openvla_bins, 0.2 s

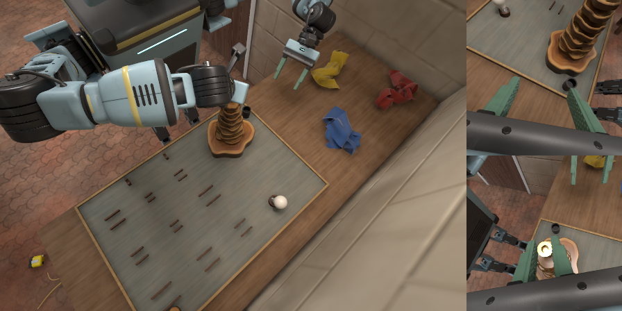R -3 -190 614, 19 -29 94, 94 32 -10, 21. L 187 -262 772, -42 82 39, -83 -52 20, 70. Base. Camera 794, 4 -41 -91

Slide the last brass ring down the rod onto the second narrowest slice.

127 128 129 128 128 128 1 128 128 128 128 128 128 163 128 128 128
